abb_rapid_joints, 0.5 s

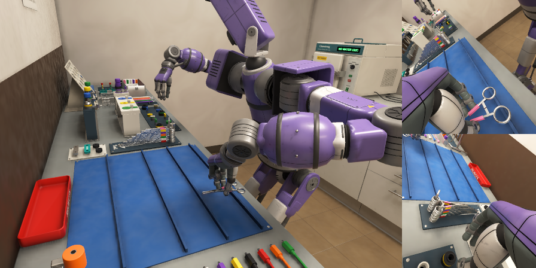R joints -46 64 91 115 116 -82 -43, 298 -436 167, 0 0 -100, 71 70 0, 28, tips 15 25 125, 24 68 125, 6 68 125, -10 40 66. L joints 110 89 -95 132 112 -58 -57, 310 222 52, 0 1 -100, 0 100 1, 14, tips 15 -29 124, 23 -60 126, 6 -57 125, -10 -41 59. Torso joints 424. Base. Camera 620 762 462, -37 -85 -37, -92 39 3
T_ROB_R: MoveAbsJ [-45.9,64.3,91.0,114.7,116.0,-81.6,-43.4], vmax, fine, tool0;
T_ROB_R: g_MoveTo 28.2;
T_ROB_R: Set_thumb [14.8,24.9,124.5];
T_ROB_R: Set_index [23.6,68.4,125.2];
T_ROB_R: Set_middle [6.0,67.8,125.3];
T_ROB_R: Set_ring [-10.0,40.3,66.0];
T_ROB_L: MoveAbsJ [109.7,88.6,-95.2,132.4,111.9,-57.6,-56.8], vmax, fine, tool0;
T_ROB_L: g_MoveTo 14.2;
T_ROB_L: Set_thumb [15.2,-29.5,124.1];
T_ROB_L: Set_index [23.3,-60.5,125.6];
T_ROB_L: Set_middle [5.9,-56.9,125.1];
T_ROB_L: Set_ring [-9.9,-41.0,58.7];
Set_torso [424.1];
Set_base [0.0,0.0,0.0];

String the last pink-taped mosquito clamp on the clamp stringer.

T_ROB_R: MoveAbsJ [-46.0,64.2,90.5,114.6,115.9,-81.3,-43.7], vmax, fine, tool0;
T_ROB_R: g_MoveTo 28.3;
T_ROB_R: Set_thumb [14.8,24.7,124.3];
T_ROB_R: Set_index [23.7,67.9,125.4];
T_ROB_R: Set_middle [6.0,68.0,125.4];
T_ROB_R: Set_ring [-10.0,40.3,66.3];
T_ROB_L: MoveAbsJ [112.4,66.8,-92.5,136.9,99.2,-52.8,-25.3], vmax, fine, tool0;
T_ROB_L: g_MoveTo 0.1;
T_ROB_L: Set_thumb [15.1,-39.4,122.1];
T_ROB_L: Set_index [23.3,-55.5,123.6];
T_ROB_L: Set_middle [5.9,-52.9,123.1];
T_ROB_L: Set_ring [-9.9,-42.6,55.6];
Set_torso [426.1];
Set_base [0.0,0.1,0.0];
